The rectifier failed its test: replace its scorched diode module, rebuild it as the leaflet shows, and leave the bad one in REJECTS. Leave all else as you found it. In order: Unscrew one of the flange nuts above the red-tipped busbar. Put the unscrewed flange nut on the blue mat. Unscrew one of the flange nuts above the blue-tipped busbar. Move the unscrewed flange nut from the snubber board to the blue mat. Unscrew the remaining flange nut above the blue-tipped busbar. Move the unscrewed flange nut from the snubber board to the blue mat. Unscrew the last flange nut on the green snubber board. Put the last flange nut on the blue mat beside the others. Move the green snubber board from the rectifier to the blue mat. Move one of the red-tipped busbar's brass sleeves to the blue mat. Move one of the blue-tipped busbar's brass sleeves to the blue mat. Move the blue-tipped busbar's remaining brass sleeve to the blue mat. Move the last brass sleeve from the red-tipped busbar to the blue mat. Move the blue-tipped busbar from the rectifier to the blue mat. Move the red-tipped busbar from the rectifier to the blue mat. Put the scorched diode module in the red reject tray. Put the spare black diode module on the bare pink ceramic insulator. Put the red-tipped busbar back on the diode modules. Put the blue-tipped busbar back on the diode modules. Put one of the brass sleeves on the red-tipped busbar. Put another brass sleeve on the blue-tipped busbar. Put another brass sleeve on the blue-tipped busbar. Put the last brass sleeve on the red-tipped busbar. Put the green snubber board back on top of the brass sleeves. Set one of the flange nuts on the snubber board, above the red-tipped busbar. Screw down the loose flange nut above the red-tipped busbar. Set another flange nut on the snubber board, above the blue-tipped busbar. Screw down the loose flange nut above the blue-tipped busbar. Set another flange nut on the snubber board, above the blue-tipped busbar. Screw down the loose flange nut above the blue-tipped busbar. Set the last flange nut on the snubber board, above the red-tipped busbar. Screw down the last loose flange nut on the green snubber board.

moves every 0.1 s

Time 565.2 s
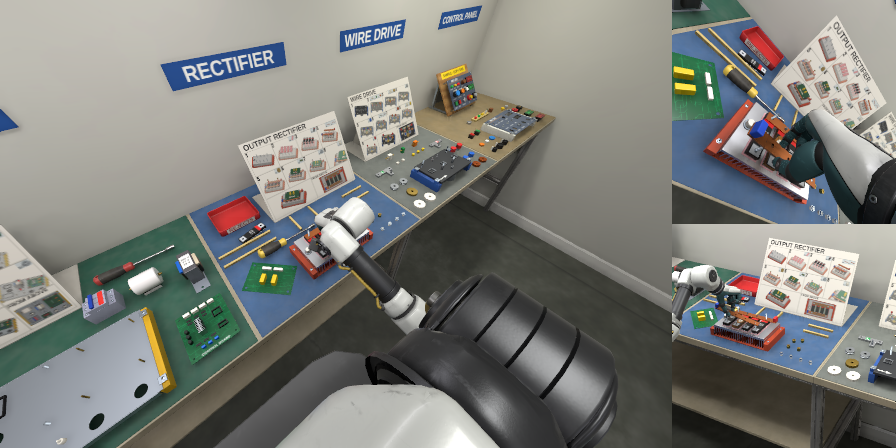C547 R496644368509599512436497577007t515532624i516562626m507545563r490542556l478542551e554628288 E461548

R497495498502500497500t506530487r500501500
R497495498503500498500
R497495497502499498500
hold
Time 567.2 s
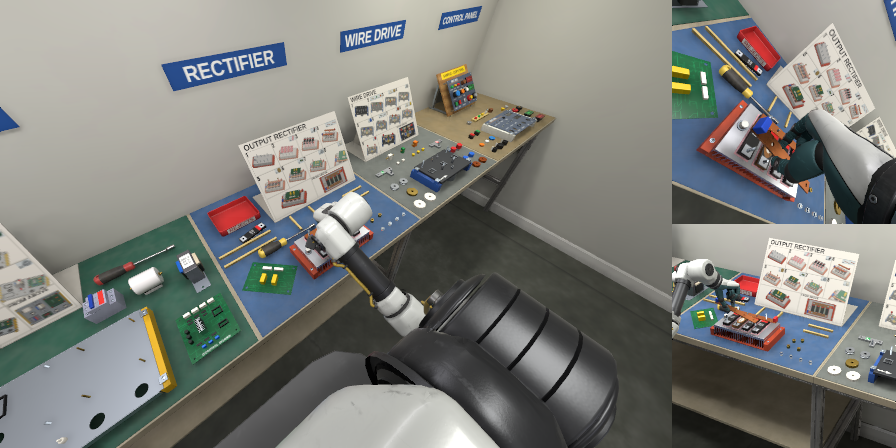C547 R497639369513598516435497576007t518532624i516562625m507545563r490543556l478542551e551629289 E461548

hold
hold
hold
R499496499
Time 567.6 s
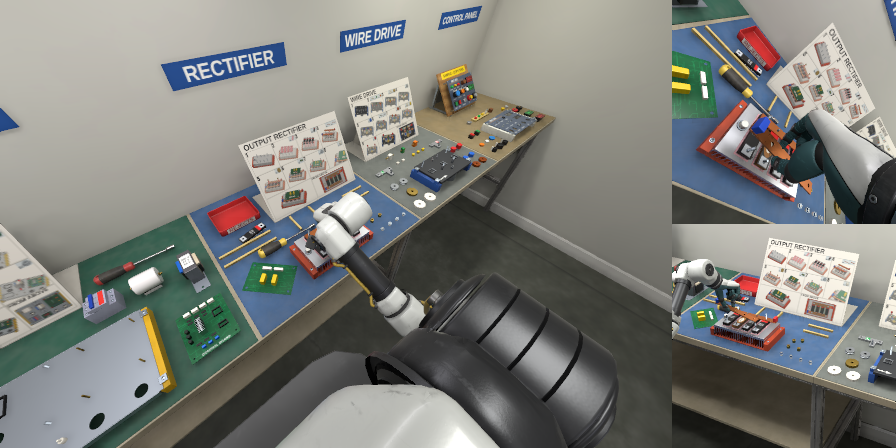C547 R497639369513598516436497576007t518532624i516562625m507545563r490543556l478542551e551629289 E461548

R499494500
R495489505
R490486513501499499500
R480493528501498498500t502531486
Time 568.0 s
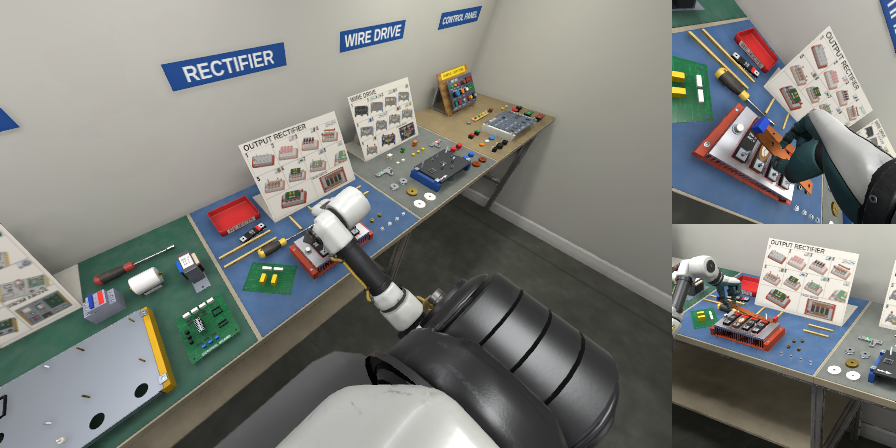C547 R495636371514598516435496576007t518532624i516562625m507545563r490543556l478542551e547629293 E461548

R472503540502498497500
R468509547502498497500
R467511549503497497500
R467511550503497497500
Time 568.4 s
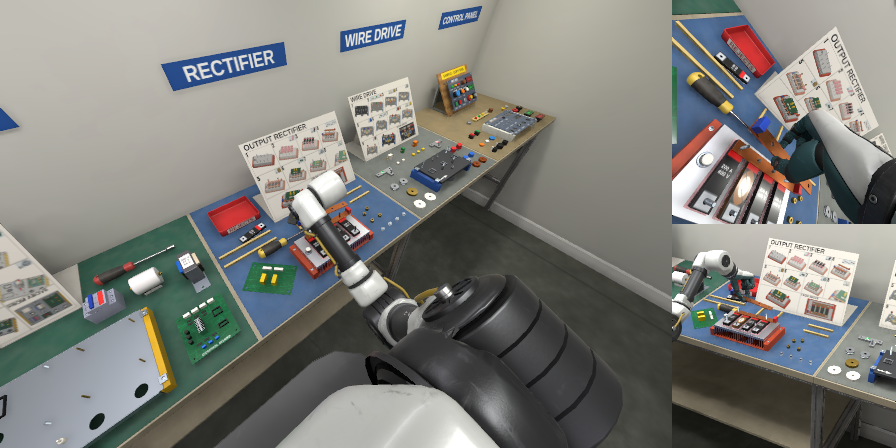C547 R483639390517597519432498574007t518532624i516562626m507545563r490543556l478542551e529625302 E461548

R468511548503497497500t501530486
R470511545503497498500
R472514543504498498500
R477526534503498498500
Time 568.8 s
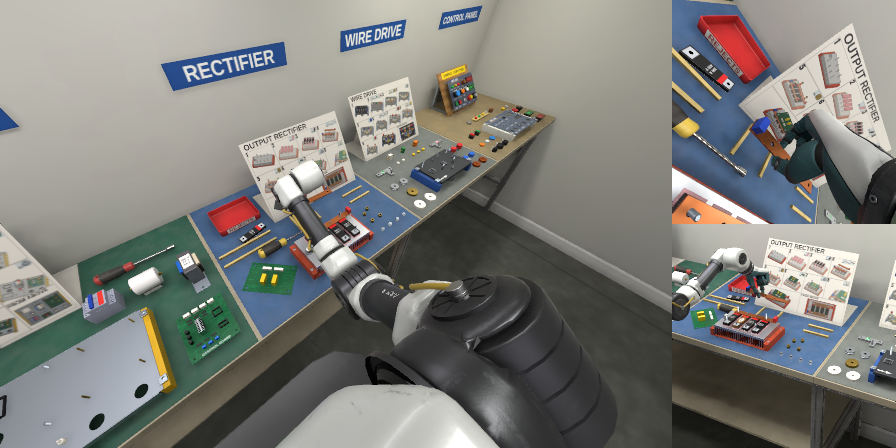C547 R470645410520595522430498571007t517532624i516562626m507545563r490543556l478542551e513615313 E461548

R484539523
R492543511502499500500
R497536503
R500528499502500500500
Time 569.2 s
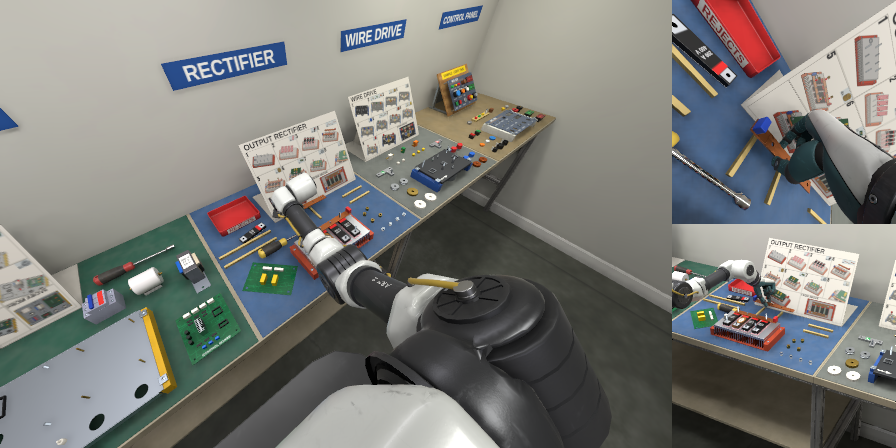C547 R466662416521595524429498570007t517532624i516562626m507545563r490543556l478542551e507610317 E461548

R501522498
R500513498
R500504498t501530487i506468485
hold
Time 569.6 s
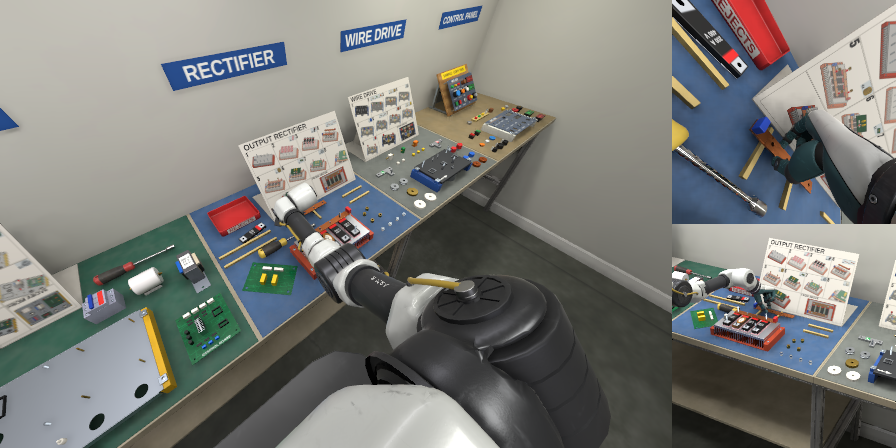C547 R466669416521595525429498570007t517532624i516562626m507545563r490543556l478542551e506609317 E461548

hold
hold
hold
R501498499
R502497499
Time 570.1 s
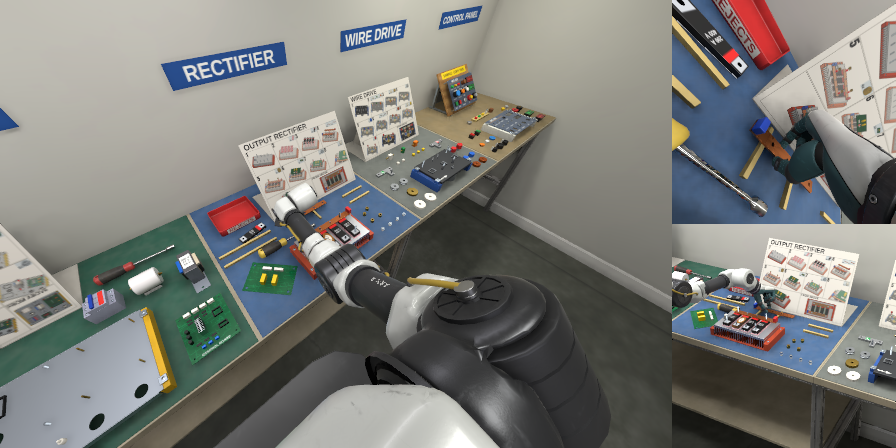C547 R466669416521595525429498570007t516532624i515562626m507545563r490543556l478542551e506609317 E461548

hold
hold
R500498498
Rt500525490i505472488
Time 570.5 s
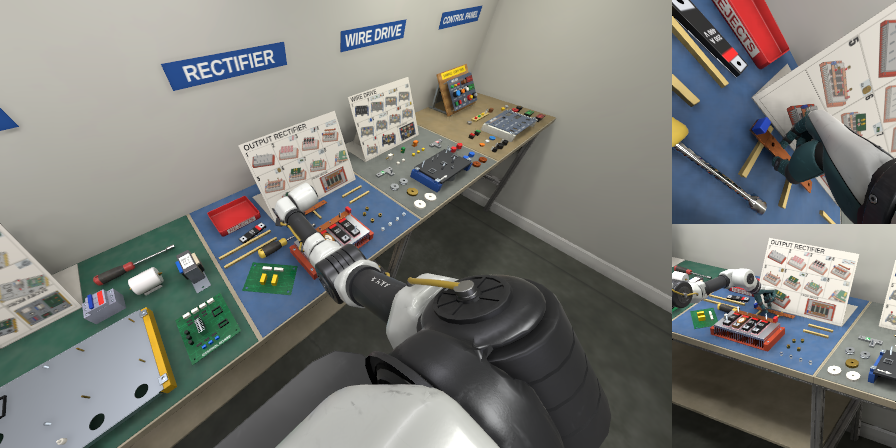C547 R467668416521595525429498570007t516532624i515562626m507545563r490543556l478542551e506609317 E461548

Rt500511497i502488497
Rt500499500i500501500
Rt501497500i499503500
Rt501496500i499504500
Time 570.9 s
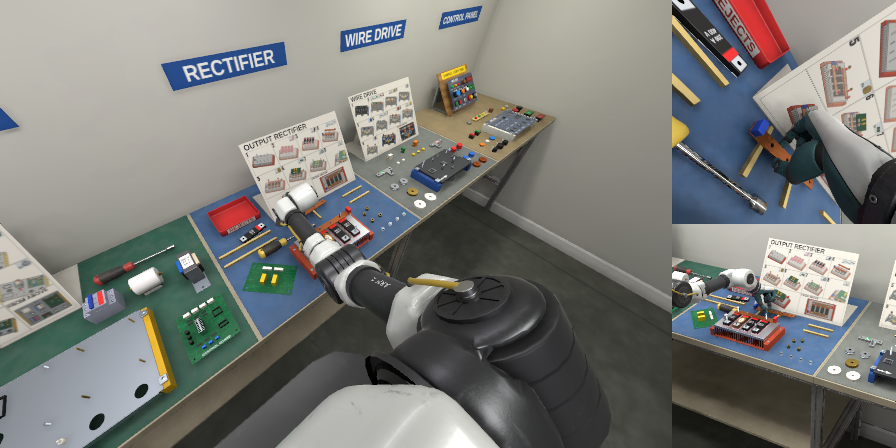C547 R467669416521595525429498570010t516529624i515565626m507545563r490543556l478542551e506609317 E461548

Rt500496500i499504499m500498503r500498503l500499503
Rm500497505r500497504
Rt499498500m500499507r500498506l501498506
Rl500499503
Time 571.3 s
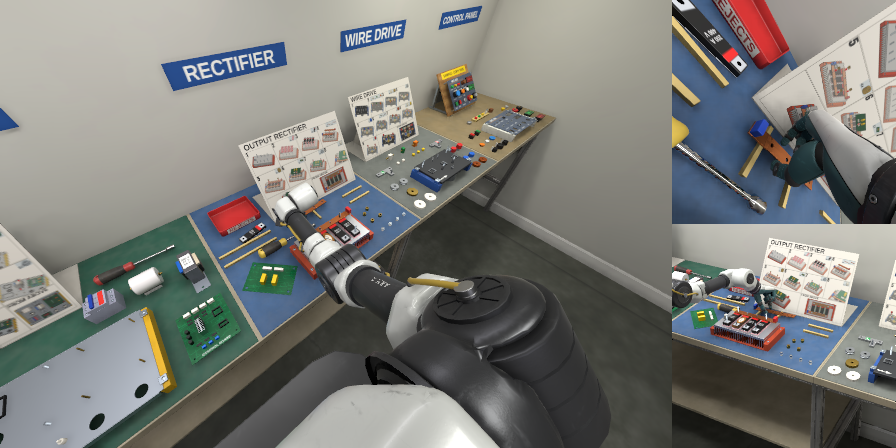C547 R467668417521595525429498570015t516526624i515568625m507542568r490540560l478540554e506609317 E461548

R500492498i500499500m500500503
R500484498m499500502r500500502l500500502
R507475495499501501500m499500502r500500502
R516469491497501503500m500500502r500500502
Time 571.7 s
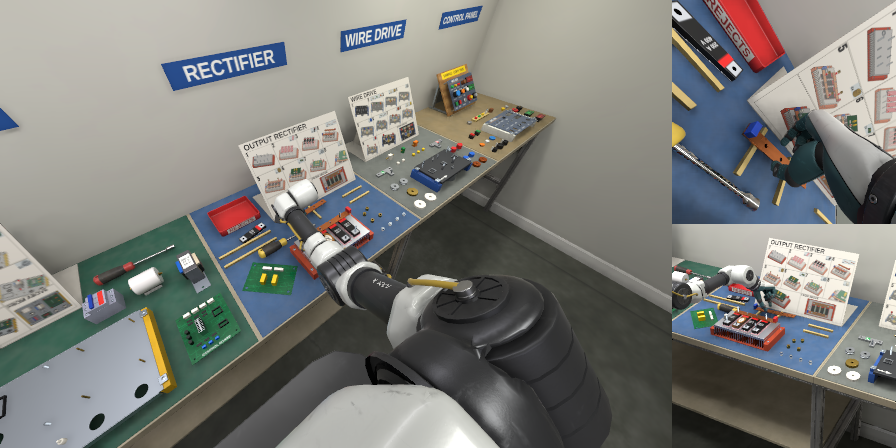C547 R467663416521595524429498570015t515525624i515568625m506542571r490540564l478540557e508611316 E461548

R529469484495502506500r500500502l501500502
R540472479493503508500m500501502r500500502
R546475475491503509500
R546474475491503510500
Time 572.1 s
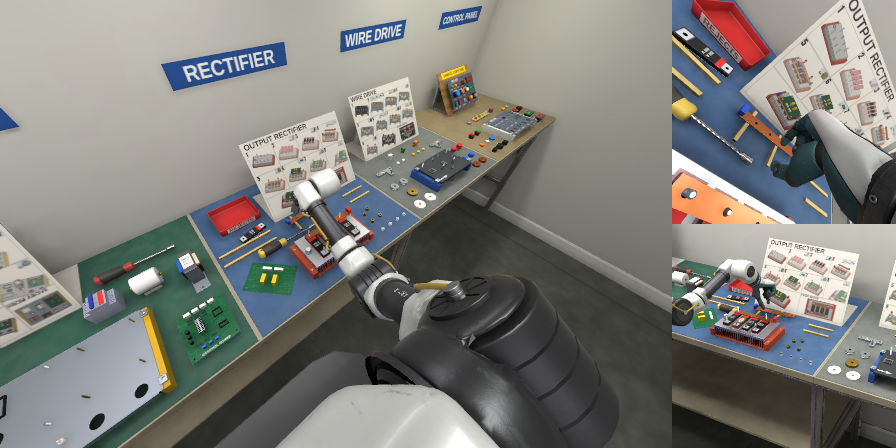C547 R482652408511598515432497573015t515525624i515568625m506543573r490540566l479540559e527619313 E461548

R542476476491503510500m500501501
R538478478492502508500
R529483482494501506500
R520488487495501505500
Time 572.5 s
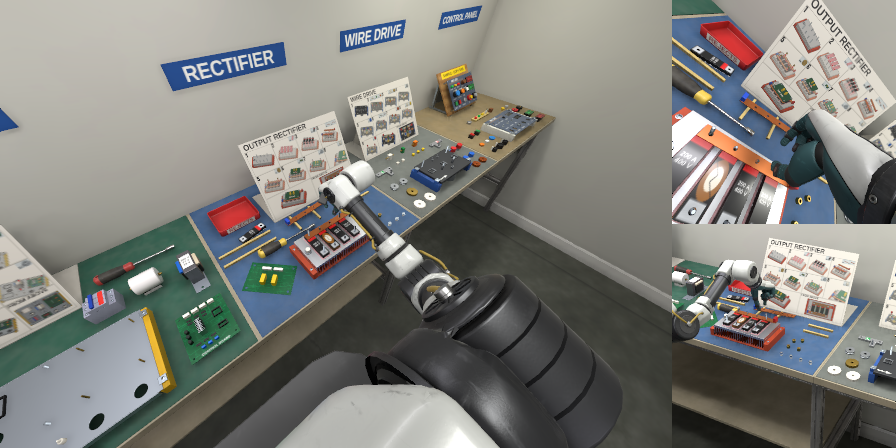C547 R497644399500600505434496575015t515525624i515568625m506544574r490540566l479540559e552617313 E461548

R510493493
hold
hold
R499498499
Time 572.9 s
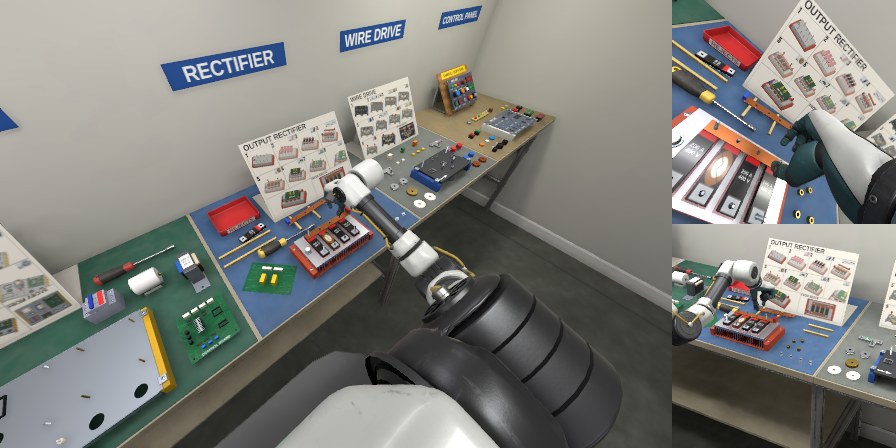C547 R500642398498600503435497576015t515525624i515568625m506544574r490540566l479540559e558614313 E461548

hold
Rt500500501i500501501
Rt499494502i500509502m499500508
Rt499481502i502521502m498508528
Rt500472500i505529499m498533545
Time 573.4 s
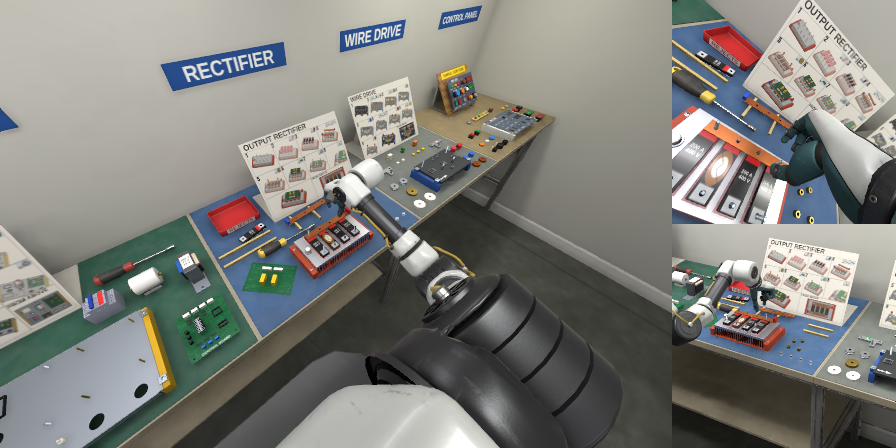C547 R500642398498600502435497576028t514518626i515579627m506544586r490540566l479540559e558614313 E461548

Rt501471498i505526497m499556540
Rt501480496i506516497m500546520
Ri505507498m503528503
Rt500496499m502514500
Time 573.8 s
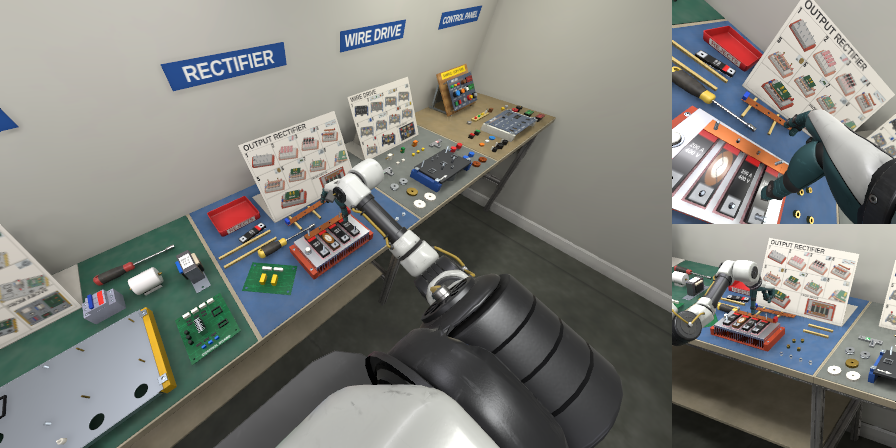C547 R500642398498600502435497576096t516489623i522605624m505598625r490540566l479540559e558614313 E461548

hold
hold
Rt500517502i500485502m500489500
R500499499t500512501i500483501
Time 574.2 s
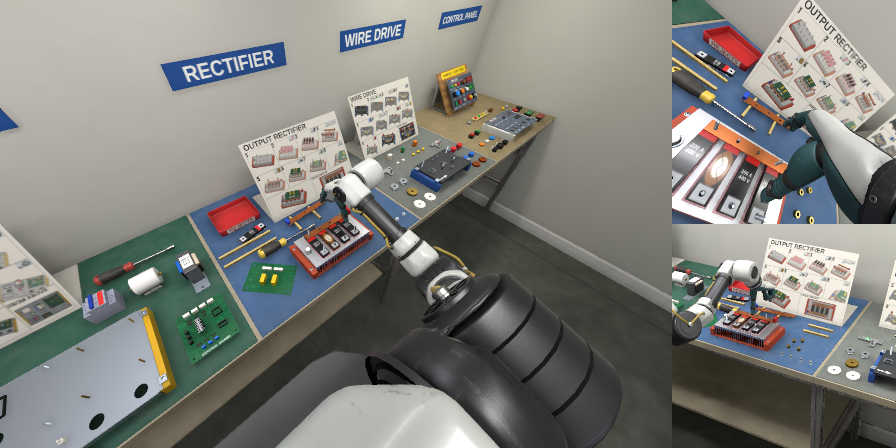C547 R500642398498600502435497576096t515492624i524601625m506604626r490540566l479540559e558614313 E461548

Rt500513500i500486500m500489499
Rt500510500i500489500m500489500
Rt500513500i500487500m500488500
Rt500513500i500487500m500488500
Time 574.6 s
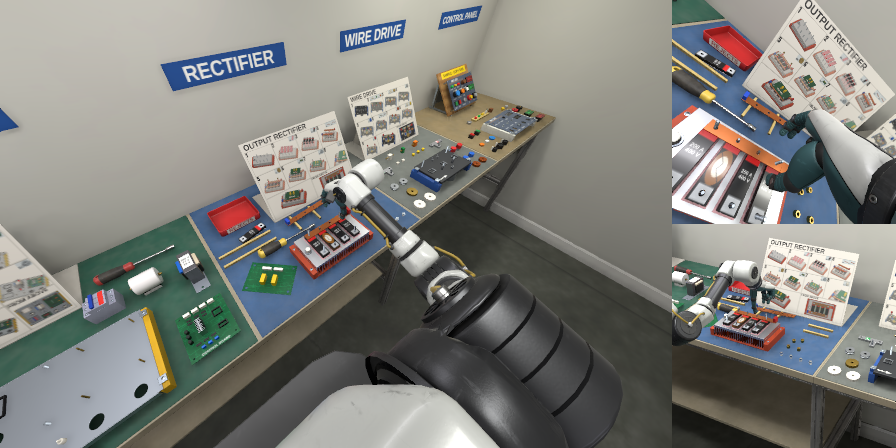C547 R500642398498600502435497576061t515509625i524582625m506587625r490540566l479540559e559614313 E461548

Rt500510500i500488500m500488500
Rt500510500i500495500m500488500
Rt499500500i500499500m500496500
Rt500506499i499495499m500497499r500500499l500500499
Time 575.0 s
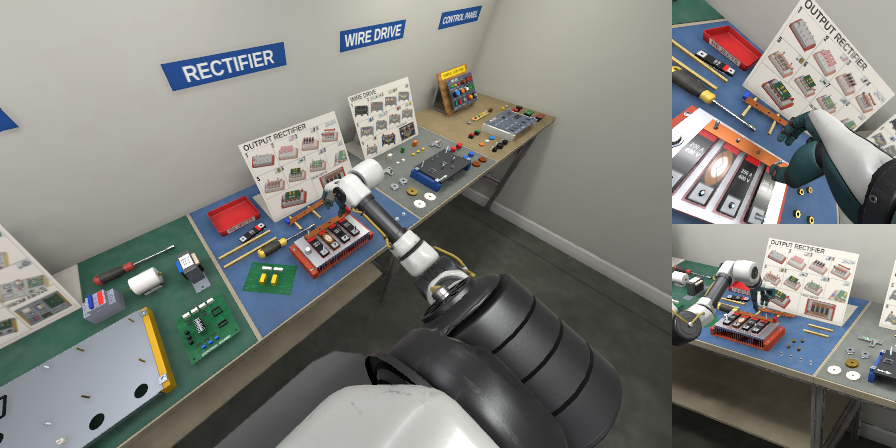C547 R500642398498600502435497576038t515520625i524572625m506573625r490540566l479540559e559614313 E461548

Rt500502500i500498500m500496500r500499500l500499500
Rt500504500m500496500r500499500
Rt501509498i500496499m500495499r500500499l500500499
Rt500501500i500501500m500499500r500501500l500500501
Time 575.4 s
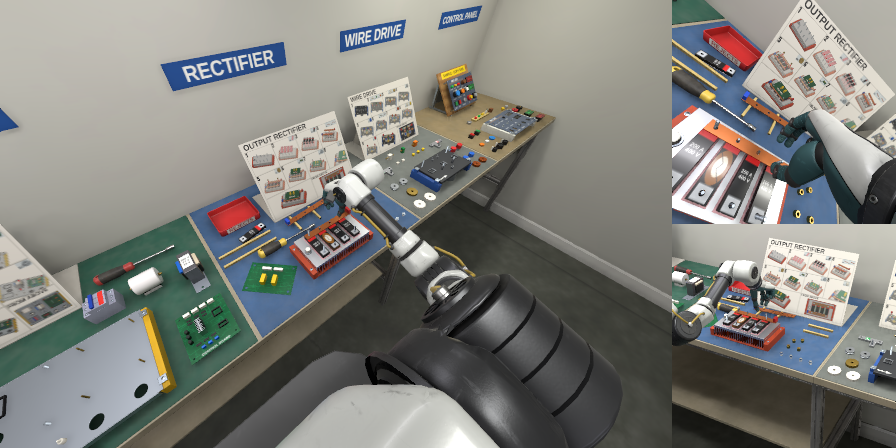C547 R500642398498600502435497576029t515525624i524568625m506570625r490540566l479539559e559614313 E461548

Rl500500501
R499499499r500500501
R499500499
R499501499
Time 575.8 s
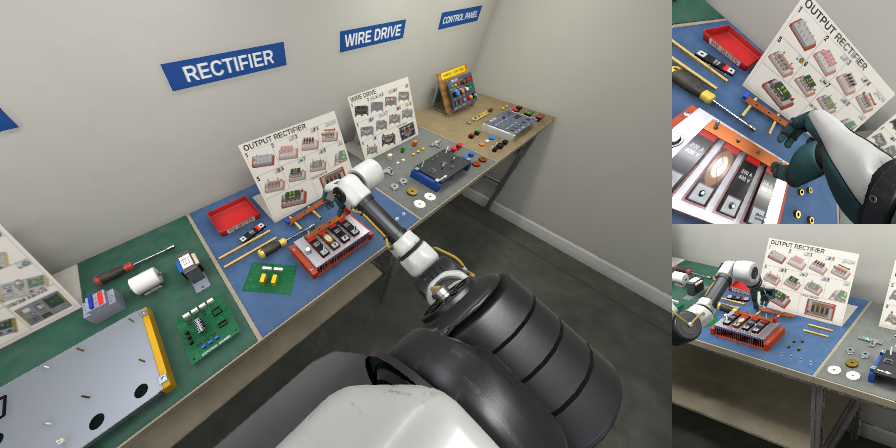C547 R500643398498600502435497576031t515524624i524570625m506569625r490540566l478539560e558614313 E461548

R500501499
R500502499
R500503499
R499503498
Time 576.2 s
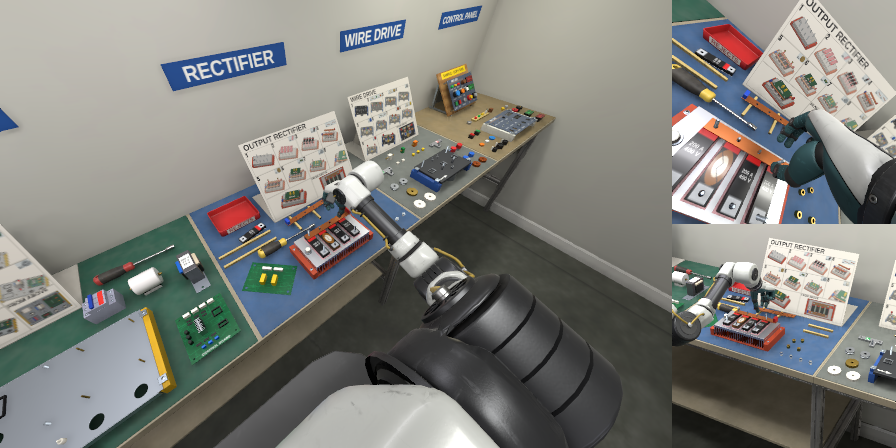C547 R500644398498600503435497576031t515524624i524570625m506569625r490540566l478539560e558615313 E461548

R499504498
R499504499
R500505499
R499505499
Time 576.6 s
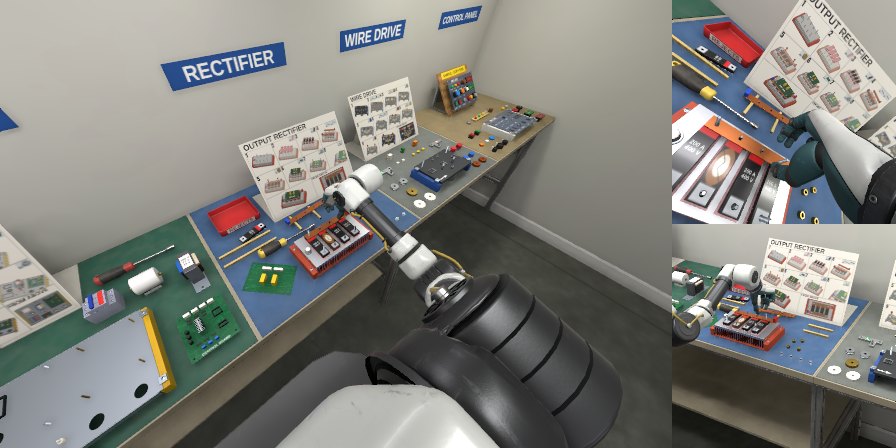C547 R500646398498600502435497576031t515524624i524570625m506569625r490540566l478539560e558616312 E461548

R499507499
R500509499
R500511499
R500511499
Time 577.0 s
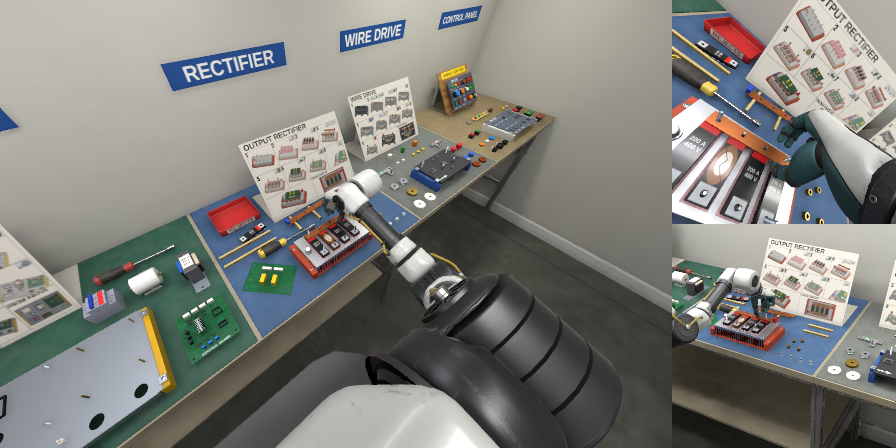C547 R500651398498600502435497576031t515524624i524570625m506569625r490540566l478539560e557617311 E461548

R499510499
R500509499
R499506499
hold
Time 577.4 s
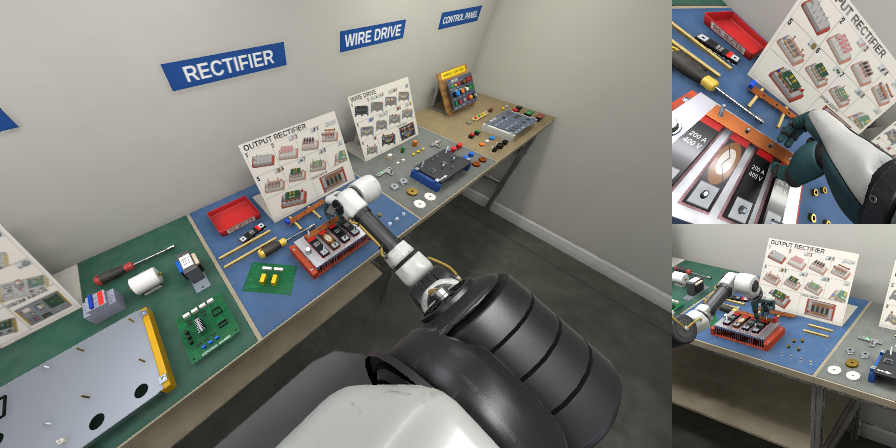C547 R500655398498600502435497576031t515524624i524570625m506569625r490540566l478539560e555618309 E461548

hold
hold
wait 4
Rt500505500i500496500m500495500
hold
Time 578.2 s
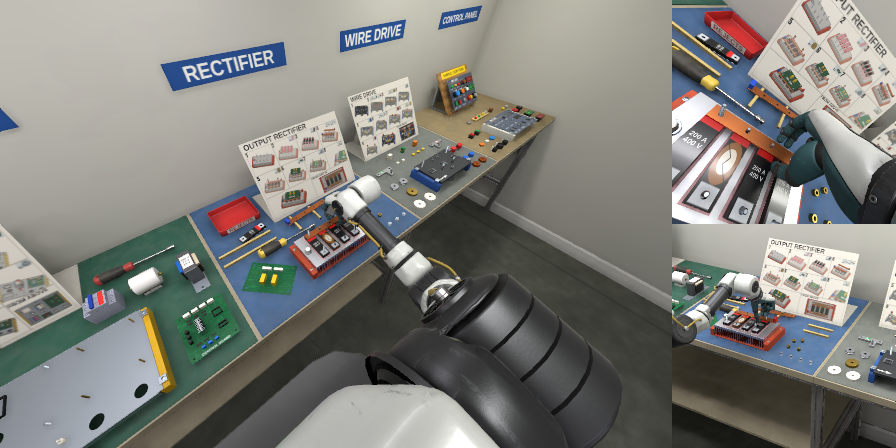C547 R500655398498600502435497576027t515526624i524568625m506567625r490540566l478539560e555618309 E461548

Rt500505500i500496500m500495500
Rt500504500i500496500m500495500
Rt500504500i500496500m501500500
Rt500501500i500495500m500501500
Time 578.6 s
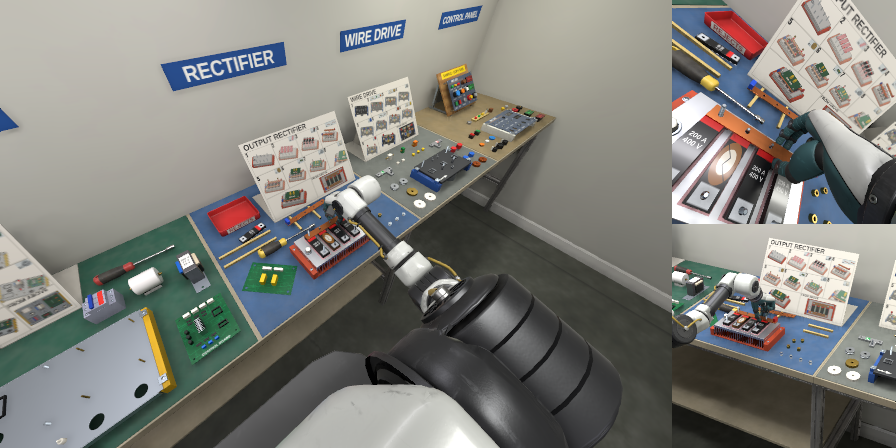C547 R500655398498600502435497576020t515529625i524564626m507565626r490540566l478539560e555618309 E461548

Rt500504499i500499500m500497499
R499499499t501514496i499494498m499491497r500500498l500501498
Rt503524491i498489496m499487495r500500497l501500497
Rt503528489i498487495m499486494r500500497l501501497
R499496498i498487495r500500497l501501497
R499492498499500501500r500500497
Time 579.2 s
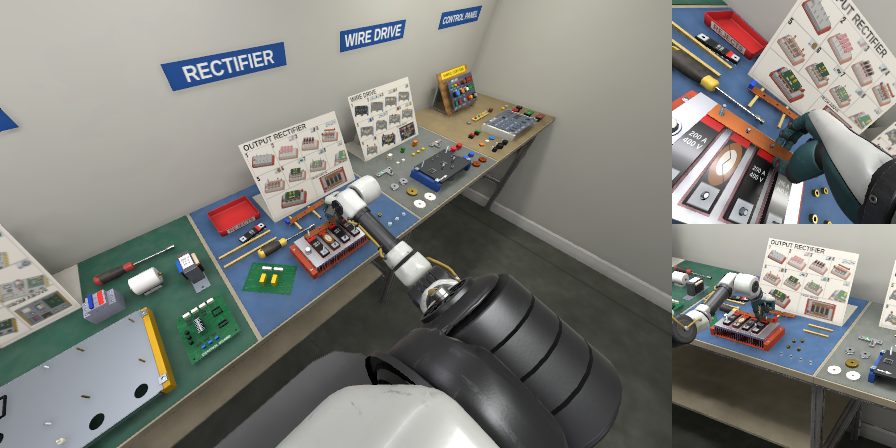C547 R500655398498600502435497576016t515532624i523563625m506563625r490540563l479540556e555618309 E461548

R499488499m500486494r500500497l500500498
R499486499r500500497l500500498
R499488499
R500492499r500501497l500501498
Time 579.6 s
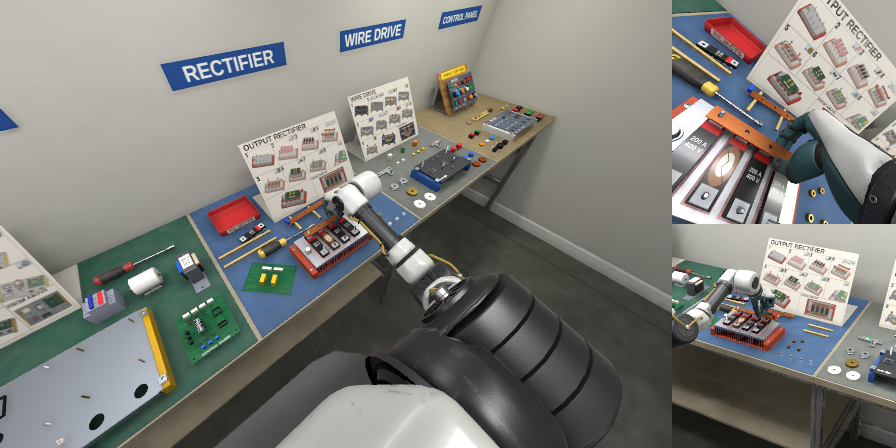C547 R499651398497600502435497576016t515531624i523563625m507563625r490540559l479540554e556617310 E461548

hold
hold
Rr499501499l500501498
R499496498
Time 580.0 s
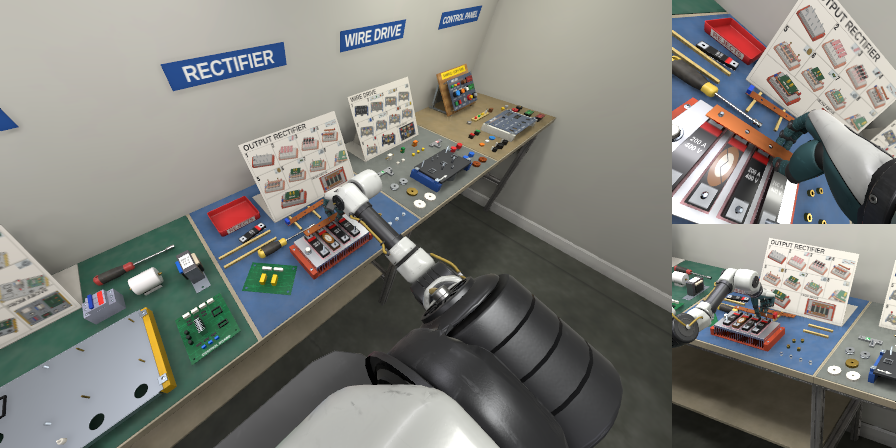C547 R499651398497600501435497576016t515531624i523563625m507563625r490541557l478542551e556617311 E461548

R499491498
R499486499501501500500r500501499
R499484499
R499487498
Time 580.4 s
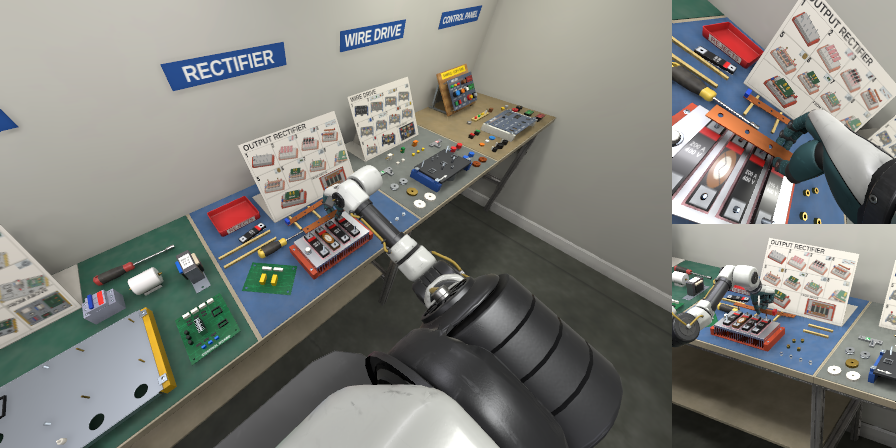C547 R499646398497600502436496577016t515531624i523563625m507563625r490542556l478542551e557616311 E461548

R499492499500500499500
hold
R500498499
hold
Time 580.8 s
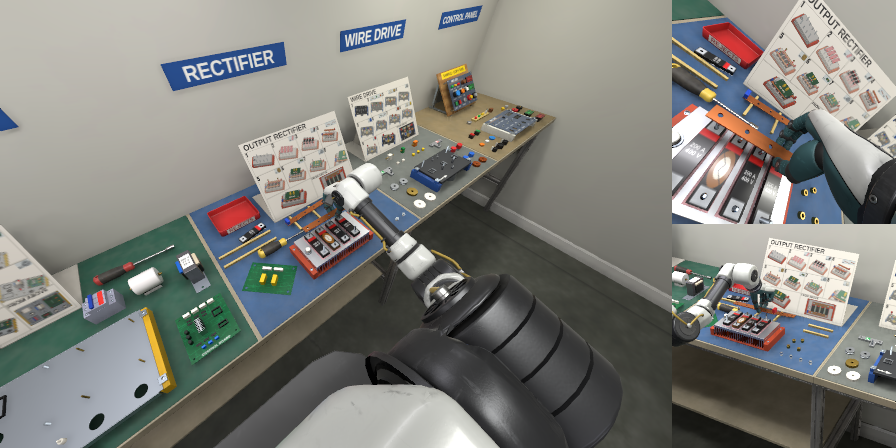C547 R499645398498600502436497577016t515531624i523563625m507563625r490542556l478542551e557616312 E461548

hold
R499496499
R497495501
R491494505
R483502512
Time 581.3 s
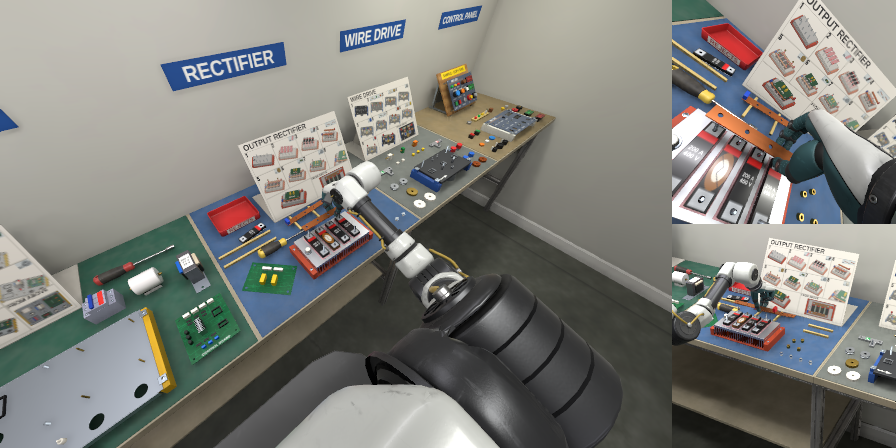C547 R498644399498600502436497577016t515531624i523563625m507563625r490542556l478542551e554616313 E461548

R474517520
R467529526
R464533527
R468531523
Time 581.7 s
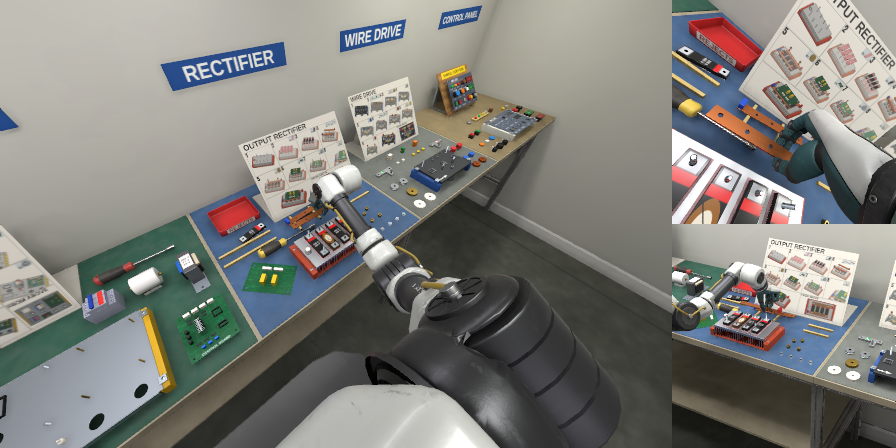C547 R486655409498600501436498576016t515531624i523563625m507563625r490542556l478542551e534616317 E461548

R479528515
R490524507
R497522501
R500516499
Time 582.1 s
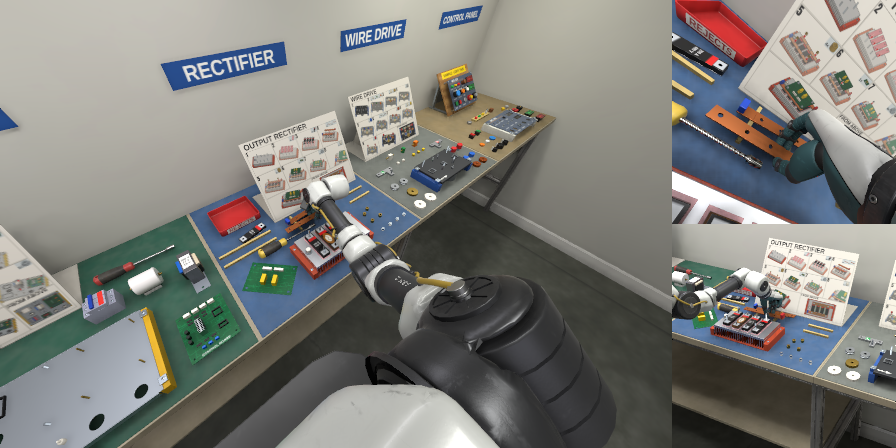C547 R480667413498600502436497576016t515531624i523563625m507563625r490542556l478542551e524613319 E461548

hold
R500499499
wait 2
R500498498t502515495i499493498m499492497
Rt500501500i500499500m500499500
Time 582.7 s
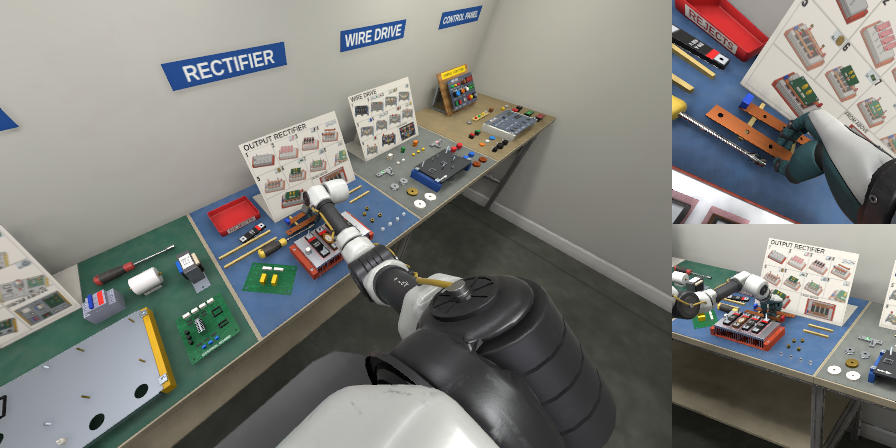C547 R480669413498600502436497577017t515531624i523563625m507563625r490542556l478542551e523613319 E461548

Rt500498500i500502500m500502500
Rt500497500i500504500m500504500
Rt500494500i500507500m500506500r500499502l500499501
Rt500494500m500505500r500499504l500498504
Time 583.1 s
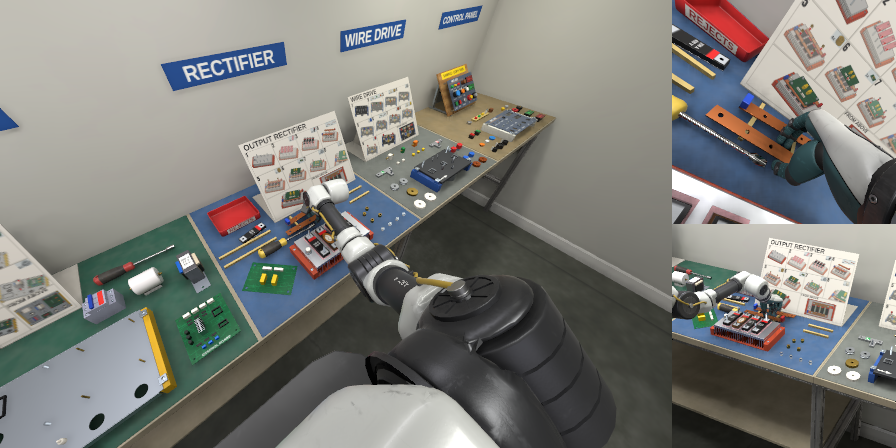C547 R480669413498600502436497577028t515526624i524569625m507568626r490542557l478541551e523613319 E461548

Rt500496500i500502500l501497504
Rt500499500m499501500r500499506l501499505
R500495499r500499505
R500487499r500499505l500500503
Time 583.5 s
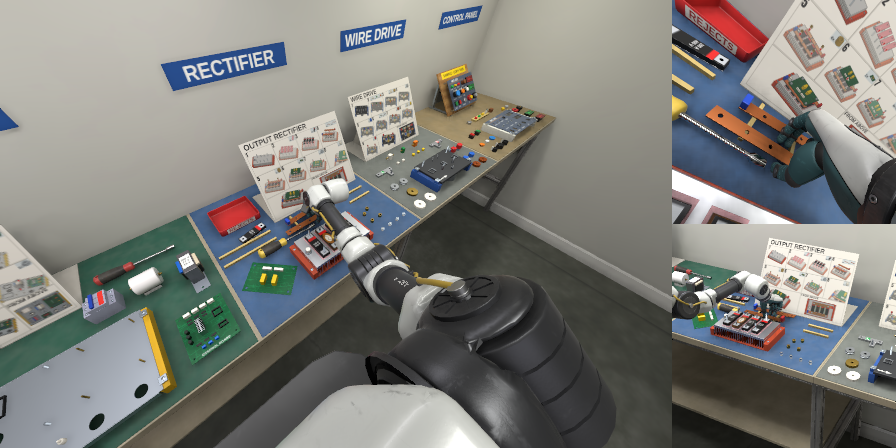C547 R480668413498600502436497577031t515523624i524569625m506570626r490540564l479540557e523613319 E461548

R501475498500501500500r500500502
R501461495501504500500r500500502l500500502
R503457489501512500500r500500501
R507462480500524500500
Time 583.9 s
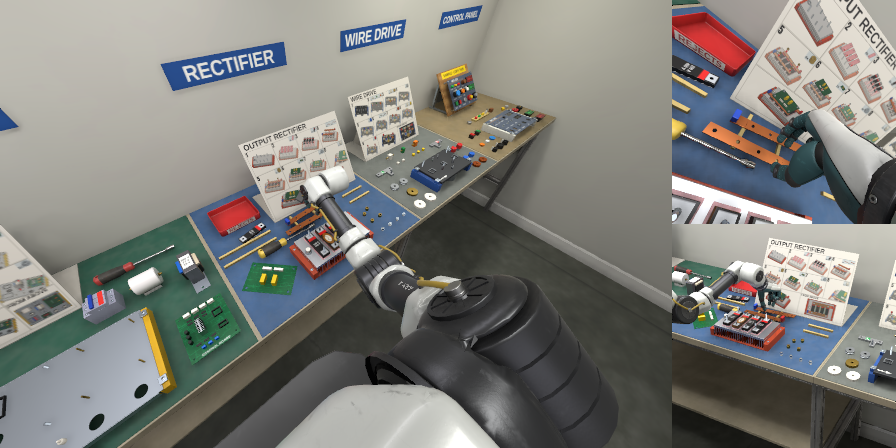C547 R481654411498600503445496584031t515524624i524569625m506570626r490540566l478539559e527615317 E461548

R510474472500534500500
R511486469500539500500
R511493468500540500500
R511496469500540500500
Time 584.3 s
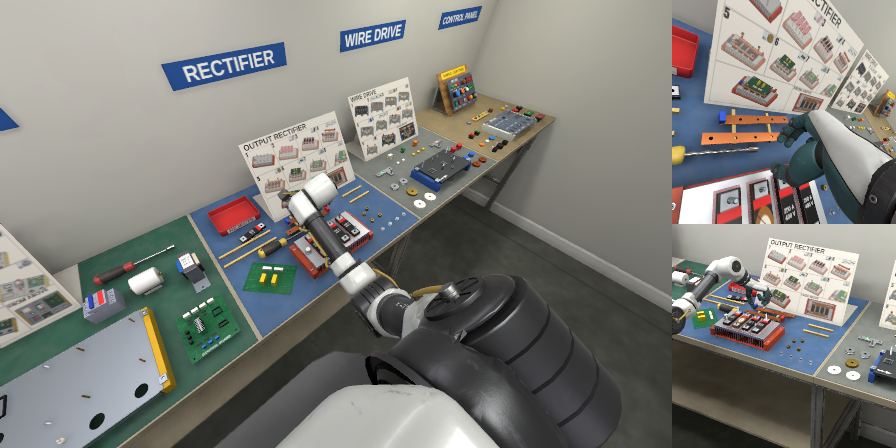C547 R486648399499600504497496600031t515524624i524569625m506570626r490540566l478539559e525623306 E461548

R511496469500540499500
R511496469500540499500
R511495470500539499500
R511496470500539499500
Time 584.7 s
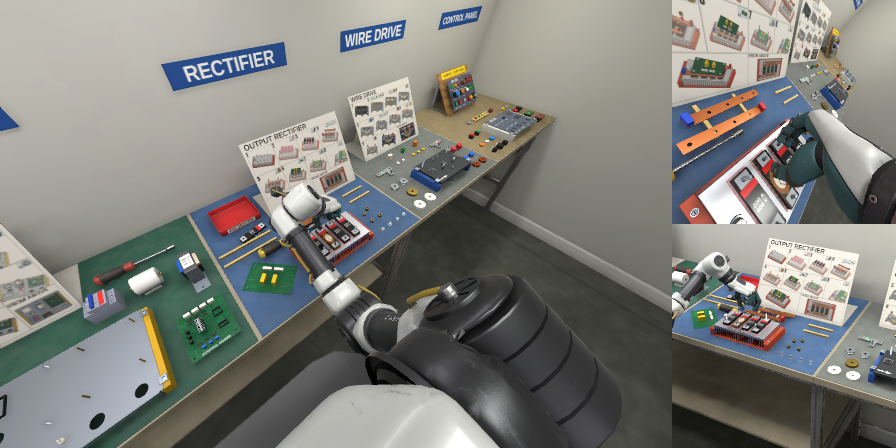C547 R492647387502600505552495586031t515524624i524569625m506570626r490540566l478539559e517626297 E461548

R509500473500535499500
R506509480500525499500
R503516488499515499500
R501518494
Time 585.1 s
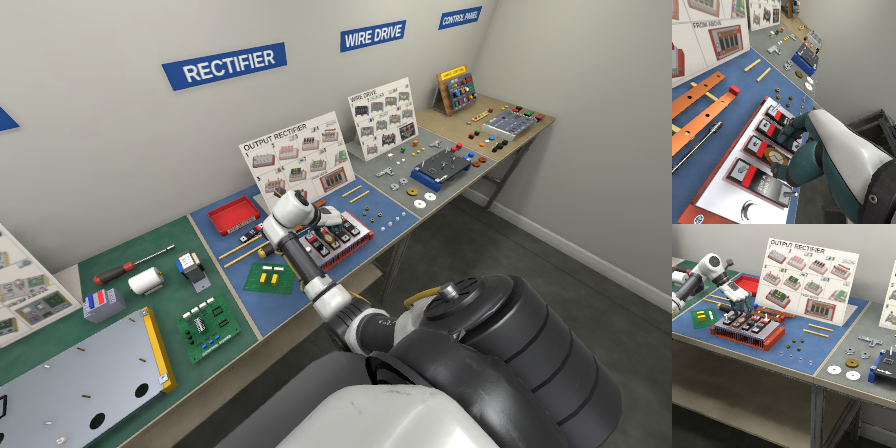C547 R494651380504600504576495565031t515524624i524569625m506570626r490540566l478539559e512626295 E461548

R500515498
R500512499
R500507499
hold
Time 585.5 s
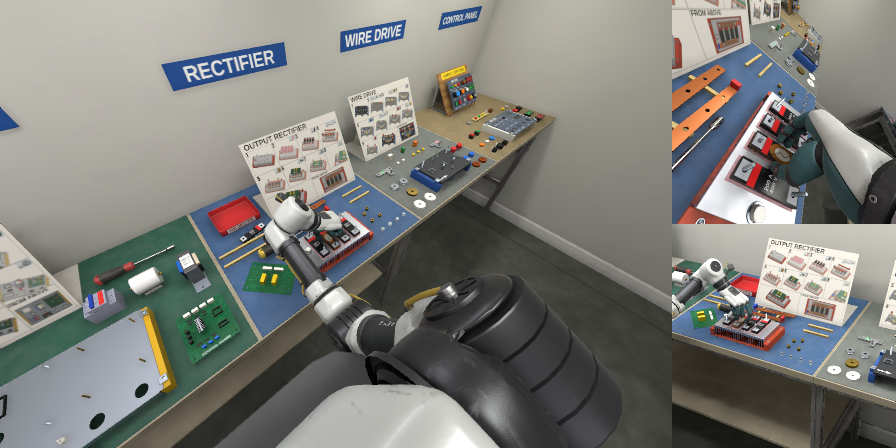C547 R494656380504600504576495565029t515525624i524569625m506568625r490540566l478539559e513626294 E461548

hold
Rt500504500i500496500m500496500
hold
Rt500504500i500496500m500499500
Ri500499500m500499500
R499500498t501511498i499496499m500496499r500500498l500500499
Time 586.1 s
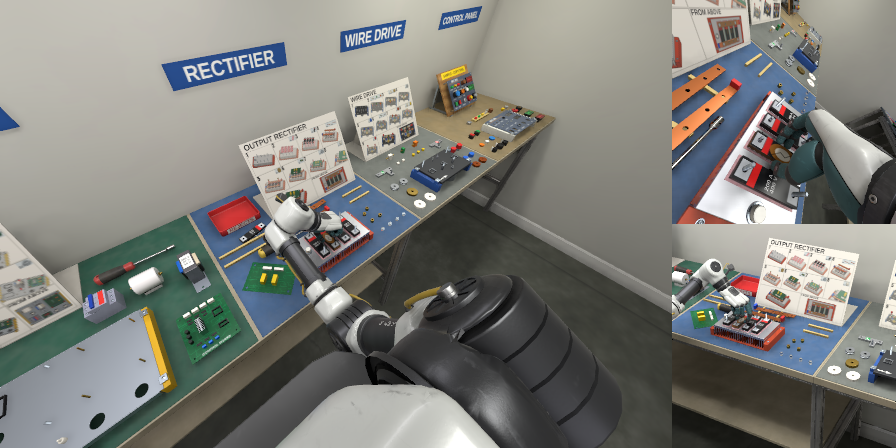C547 R494656380504600503576495565025t515526625i524567625m506567625r490540566l478539559e513626294 E461548

Rt502518495i499493498m500492497r500500497l501500497
Rt502520493i499491497m500491496r500500497
R500496499t502520494i499489497m500489496r500500497l501501497
R500491499r500500497
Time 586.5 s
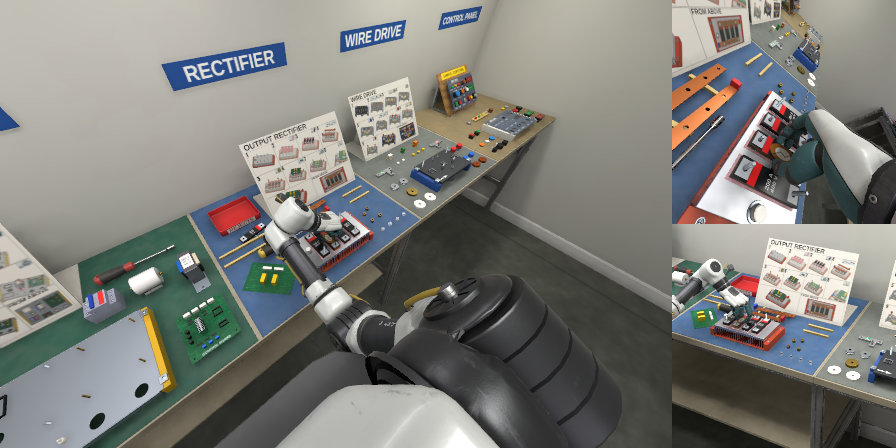C547 R494656380504600503576495565023t515528624i524566625m507566625r490540563l479540556e513626294 E461548

R500484499r500500497l500500498
R499479499r500500497l500500498
R499476499
R499476499r500501497l500501498
